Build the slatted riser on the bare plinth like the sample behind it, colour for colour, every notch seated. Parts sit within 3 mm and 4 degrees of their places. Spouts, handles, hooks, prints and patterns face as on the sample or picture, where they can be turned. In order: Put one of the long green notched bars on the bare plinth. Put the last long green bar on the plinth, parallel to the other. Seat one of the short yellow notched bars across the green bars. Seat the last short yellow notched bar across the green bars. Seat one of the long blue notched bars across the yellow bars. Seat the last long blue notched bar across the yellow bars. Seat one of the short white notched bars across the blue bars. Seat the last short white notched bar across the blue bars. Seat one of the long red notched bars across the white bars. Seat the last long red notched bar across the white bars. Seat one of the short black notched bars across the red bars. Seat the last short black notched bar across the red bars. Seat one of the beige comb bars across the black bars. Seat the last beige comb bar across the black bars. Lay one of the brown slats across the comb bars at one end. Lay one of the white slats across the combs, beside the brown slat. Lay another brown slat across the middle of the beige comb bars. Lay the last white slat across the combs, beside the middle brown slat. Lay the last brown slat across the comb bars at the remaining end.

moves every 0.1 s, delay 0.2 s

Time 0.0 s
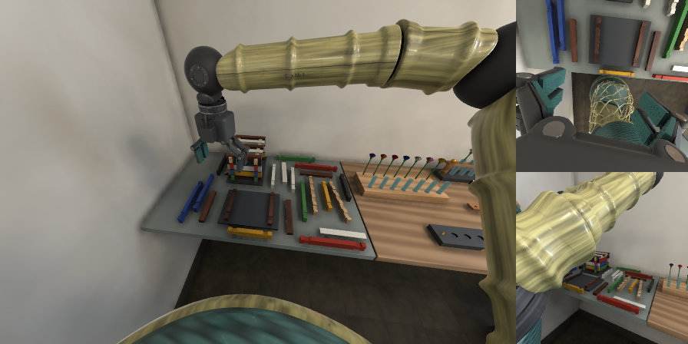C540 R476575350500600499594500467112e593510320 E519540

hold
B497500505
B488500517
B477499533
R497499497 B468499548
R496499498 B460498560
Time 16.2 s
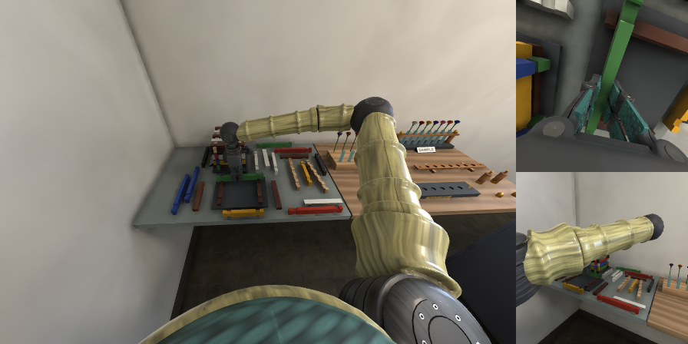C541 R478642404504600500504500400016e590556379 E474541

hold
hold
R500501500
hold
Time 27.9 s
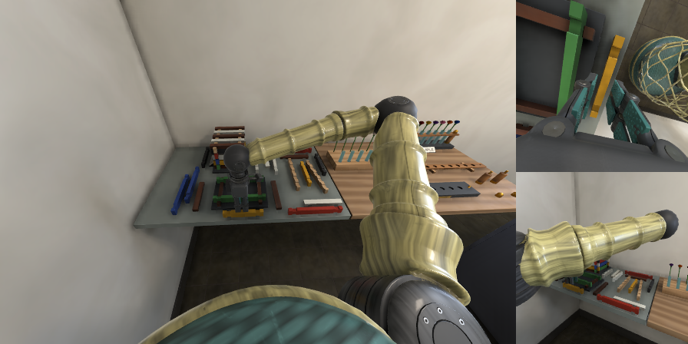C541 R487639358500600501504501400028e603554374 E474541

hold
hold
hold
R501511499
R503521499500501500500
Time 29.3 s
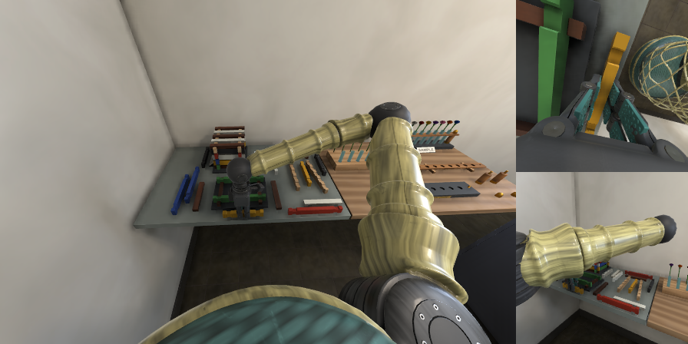C541 R488649357500600500504500400015e602558375 E474541

R496467503500493500500e503490497
R493471507500486500500
R490478511500482500500
R490484511500481499500
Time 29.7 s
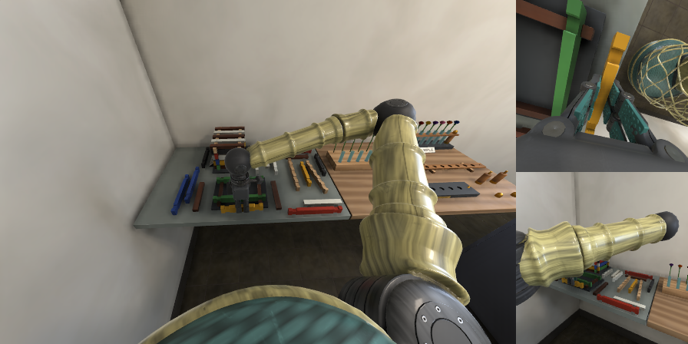C541 R486638359500600500514500401015e603554374 E474541

R489488511500481499500
R488489512500481500500
R488491513500481500500
R488492513500480500500
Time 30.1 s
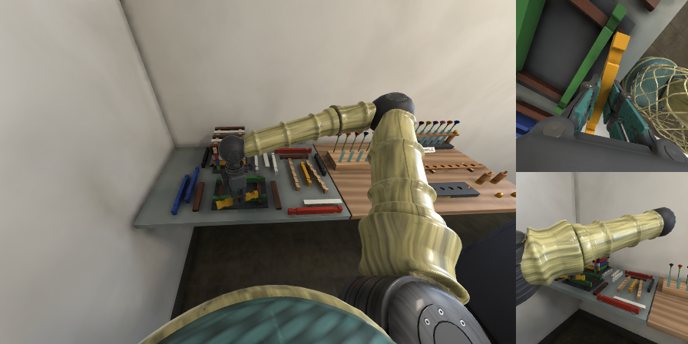C541 R481632364500600500542500409015e599551375 E474541

R487494514500480500500e490501504
R487495513501481500500e489502504
R487495514501481500500e489501504
R487495514500481500500
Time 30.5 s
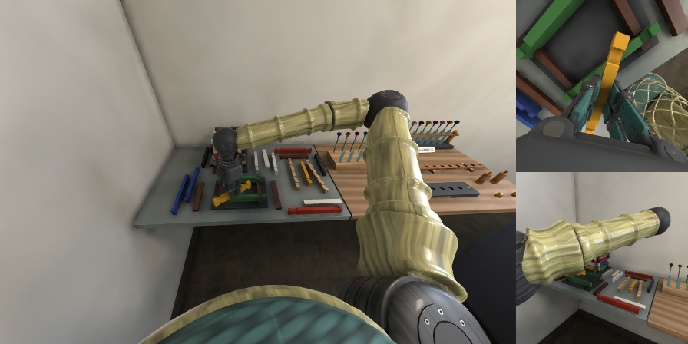C541 R476629370500600500567500425015e595550377 E474541

R487497514500481500500
R487499514501481500500
R487500514501480500500
R486500514500480500500
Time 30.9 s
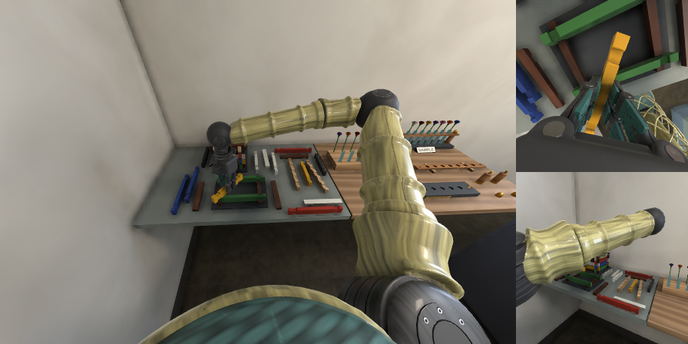C541 R471627377500600500585500447015e589550378 E474541

R486501514500481500500
R487502514500481500500e487507505
R487504514501481500500
R488507513501481500500
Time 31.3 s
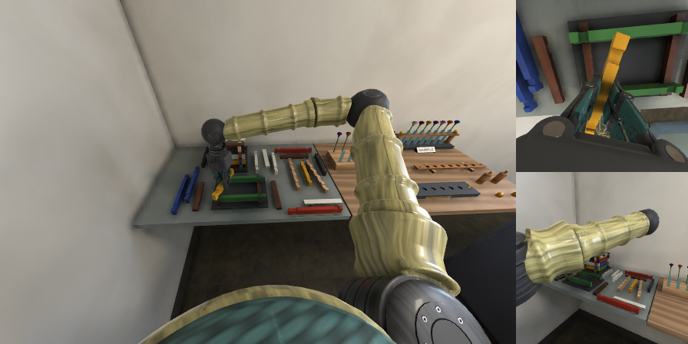C541 R465628383500600500597500475015e584552381 E474541

R490510510500483500500
R492510508500486500500
R495510505500491500500
R498510503500496500500
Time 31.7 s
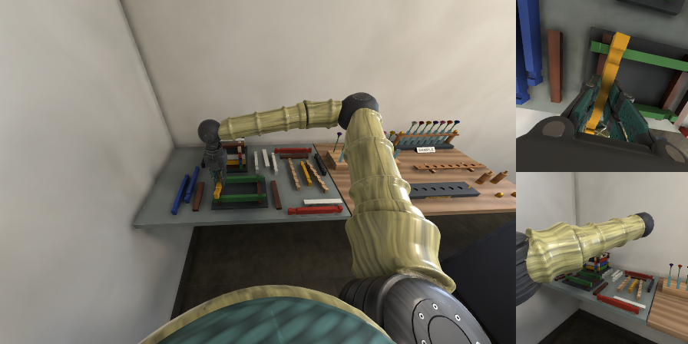C541 R460632388500600500600500500015e579554382 E474541

hold
hold
R500499499
hold
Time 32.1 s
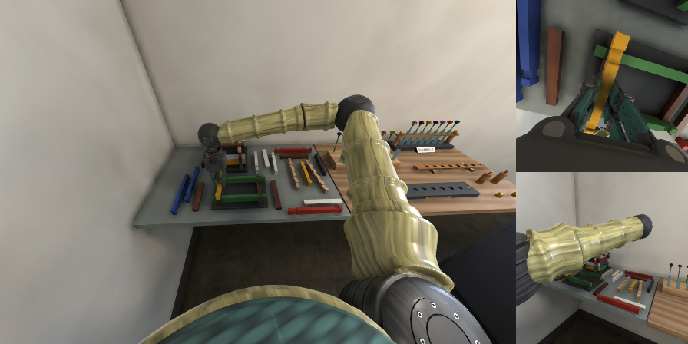C541 R460635389500600500600500504015e578555383 E474541

hold
hold
R498503500500499500500
R497507500
R498510500
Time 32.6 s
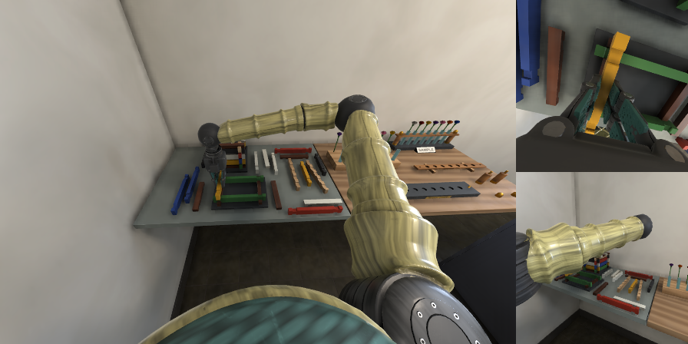C541 R460635389500600500600500504015e578556383 E474541

R499509500
R500508500
R500508500
hold
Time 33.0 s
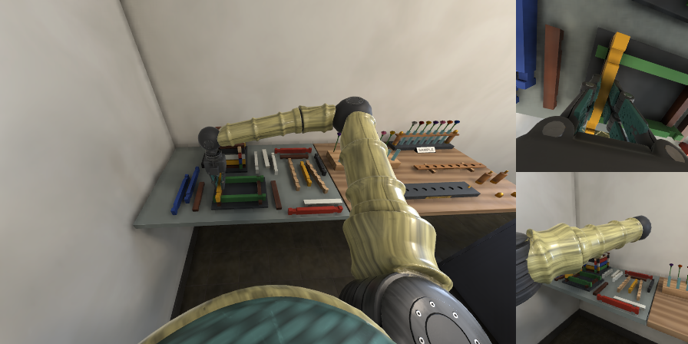C541 R459639389500600500600500504015e577557383 E474541

hold
R500498500
R500493500
R500490499
R500491499
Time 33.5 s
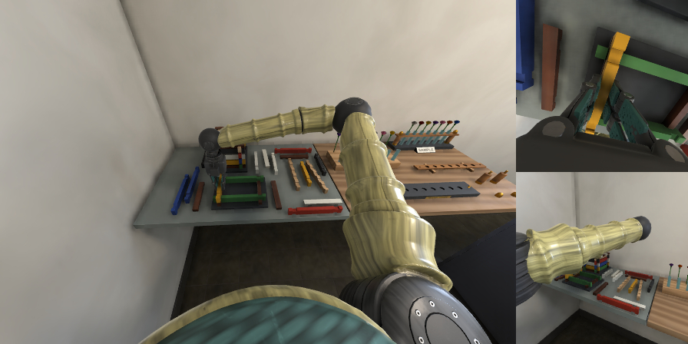C541 R459639389500600500600500504015e577557383 E474541

R499495500
hold
R500499500
hold
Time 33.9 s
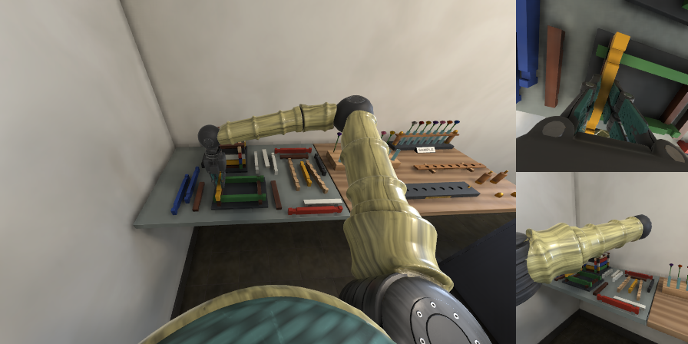C541 R459637389500600500600500504015e577556383 E474541

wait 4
R500504499
R499508500e501506501
R499510500e500507501
R500509500e499506501
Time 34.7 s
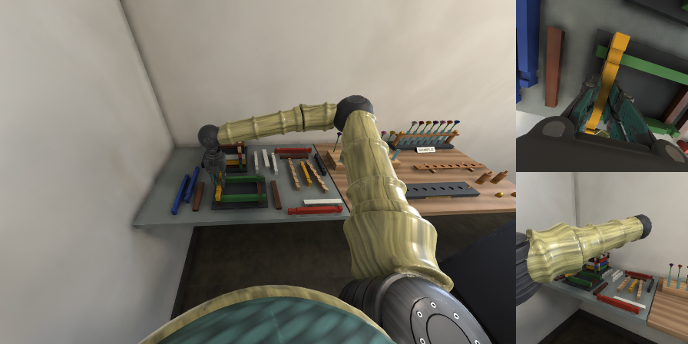C541 R459638389500600500600500504015e577557383 E474541

hold
hold
hold
R500503499500501500512
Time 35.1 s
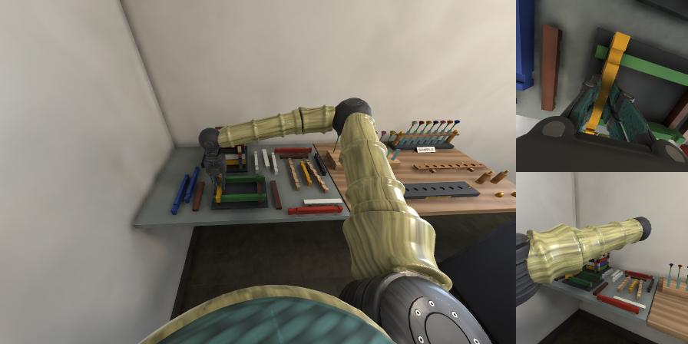C541 R459640389500600500600500504015e577558384 E474541

hold
hold
hold
R500496500
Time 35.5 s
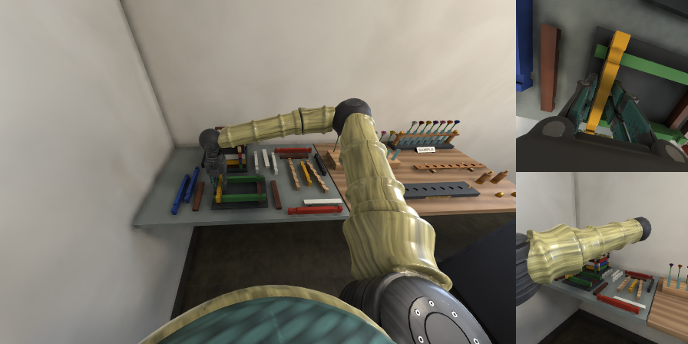C541 R459641389500600500600500504028e577558383 E474541

R500486500
R502475500500500500508
R514470504
R528472509
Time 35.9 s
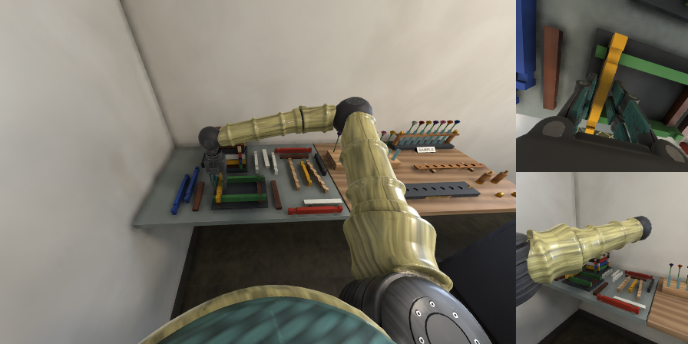C541 R460635389500600500600500504035e578556383 E474541

R542479513
R550486515e546503485
R552491516
R553494516
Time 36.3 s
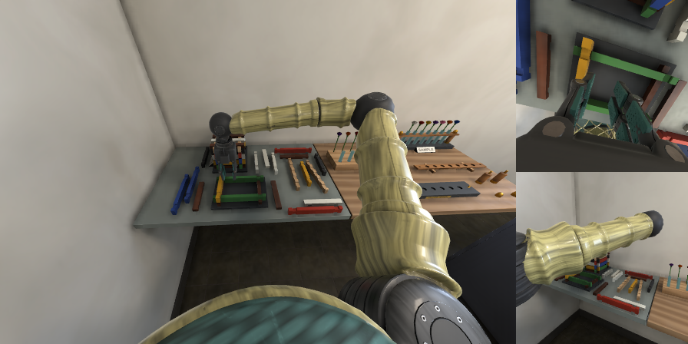C541 R476625394500600500600500504036e595553377 E474541

R553496517
R553498517
R553500516e543512477
R554501516
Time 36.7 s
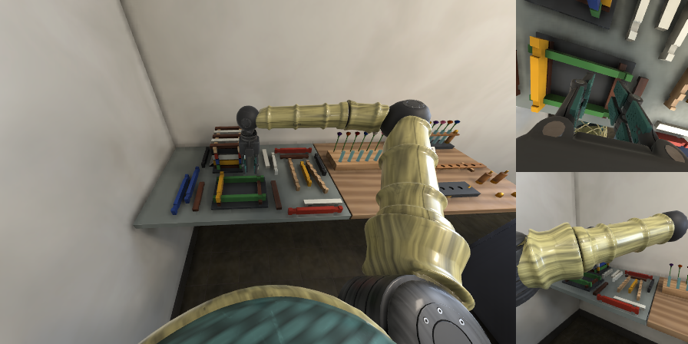C541 R499624401499600500600501504036e615556368 E474541

R554503516
R553504516
R552505516
R553506517
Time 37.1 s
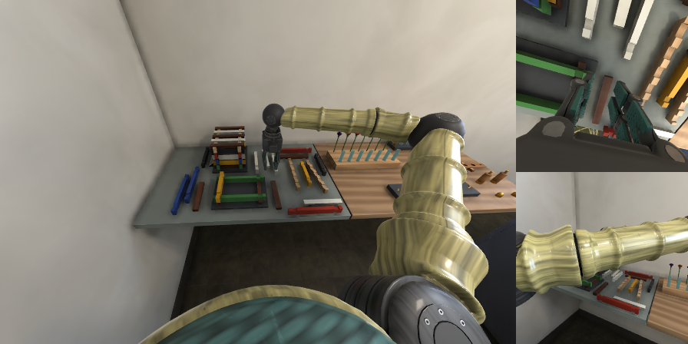C541 R522625408499600499600501504036e632561357 E474541

R552508517501499499500
R553510516
R551513515
R548516515
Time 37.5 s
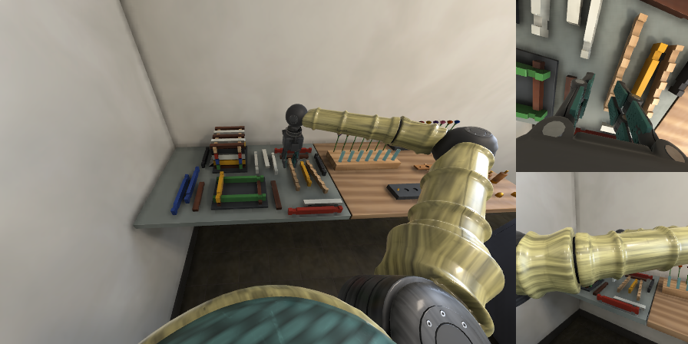C541 R546629415500600500600500505036e644566346 E474541

R540519513
R529520509
R516517505
R506511501
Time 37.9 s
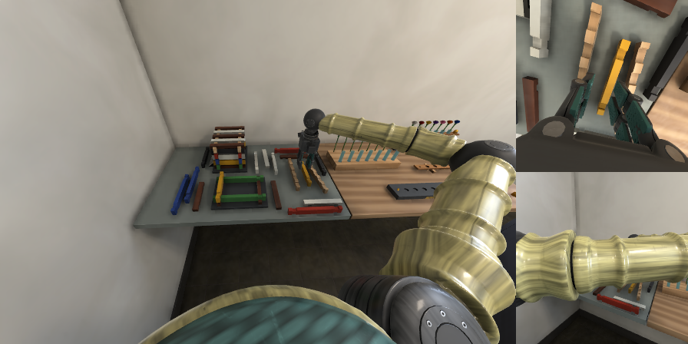C541 R563637421500600500600500505036e651571338 E474541

R501505500
R499501499
hold
hold
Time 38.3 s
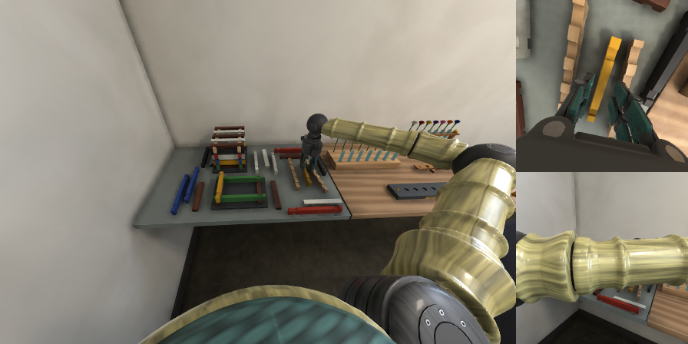C541 R565640421500600500600500505036e651571337 E474541

hold
hold
hold
Re499493500
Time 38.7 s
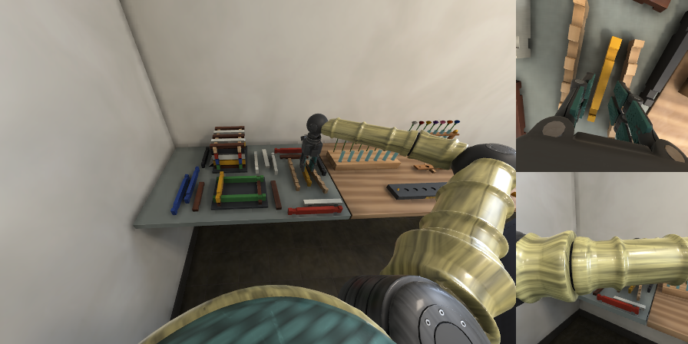C541 R565640421500600500600500505036e652571337 E474541

hold
Re498491501
R499500499
Re498490501
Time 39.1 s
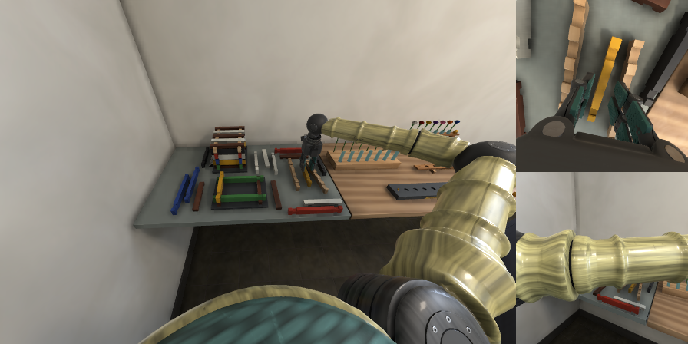C541 R566640421500600500600500505036e651569338 E474541

R499500499e498488501
Re498489501
Re498490501
Re497487501
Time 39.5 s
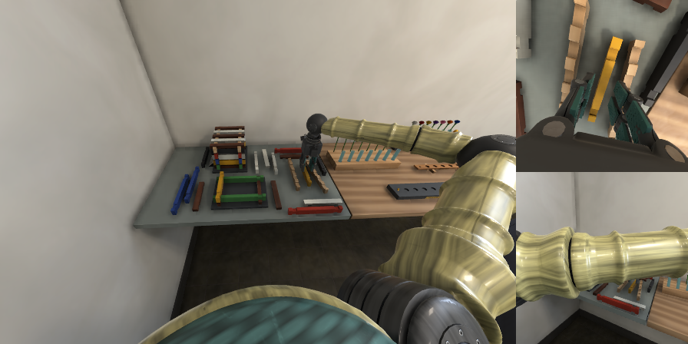C541 R565640421500600500600500505036e651564338 E474541

R499499500e497487501
Re497487501
Re496484501
R499500499e496484501
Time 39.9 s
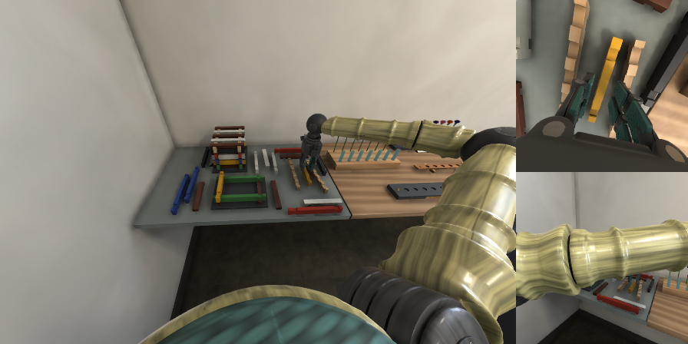C541 R565640421500600500600500504036e650559338 E474541

Re495485502
Re494482502
Re492478502
Re492479502
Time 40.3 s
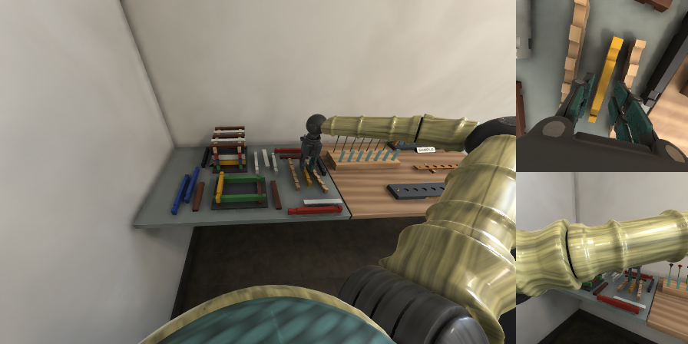C541 R565640421500600500600500504036e648552339 E474541

R499499499e491478502
Re489475502
Re488474502
Re491482502
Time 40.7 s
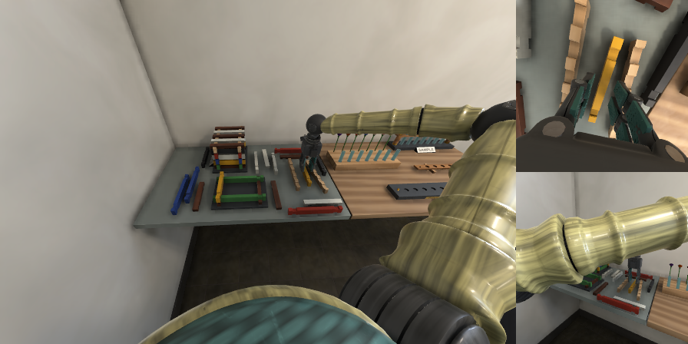C541 R565640421500600500600500504036e644541339 E474541

hold
hold
R500511500
R499520501
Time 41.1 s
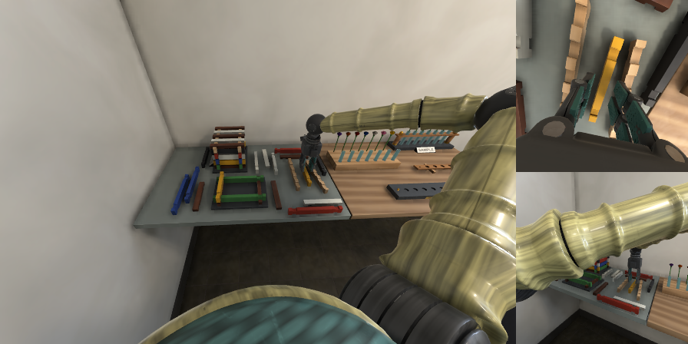C541 R565640421500600500600500504036e642537340 E474541

R499521500499500500500
R499516500500500500473
R500508499
R500503499
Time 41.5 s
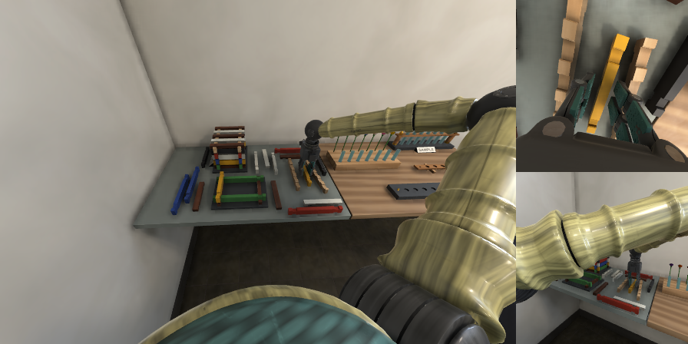C541 R565648421500600500600500504031e640539342 E474541

hold
hold
R499488500
R498477499
R489471494
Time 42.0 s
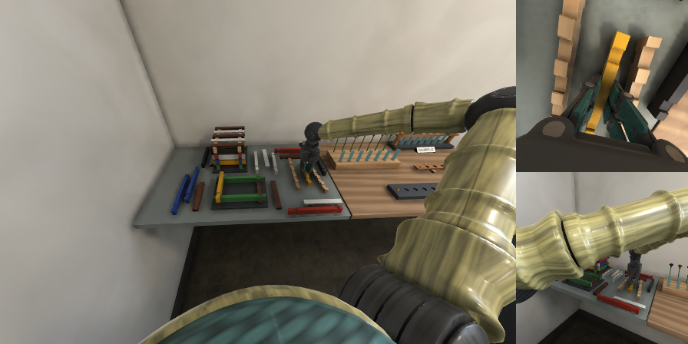C541 R566649421500600500600500504015e640539342 E474541

R478472488
R467475483
R459481478
R454486476
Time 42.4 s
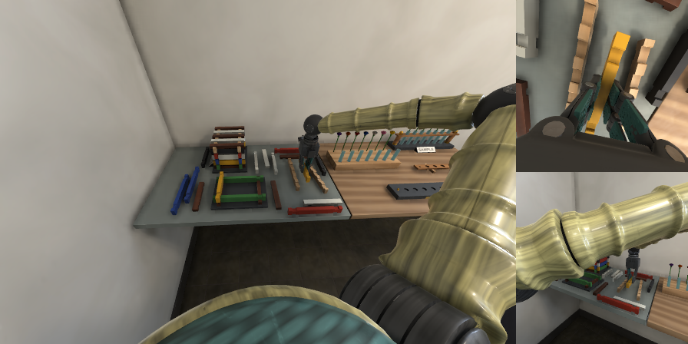C541 R559637418500600501600500504015e638533341 E474541

R454489476
R454492476e473478512
R454494476e470479513
R453495476e468480514
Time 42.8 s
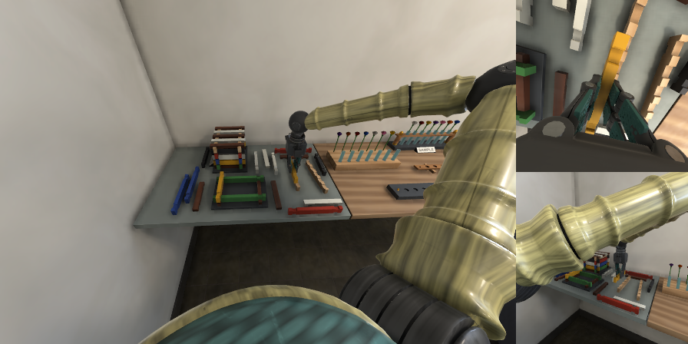C541 R540632408501600501600499504015e628523346 E474541

R453497476e467482514
R454500476e465484514
R454503476e464486515
R461505480e468490513
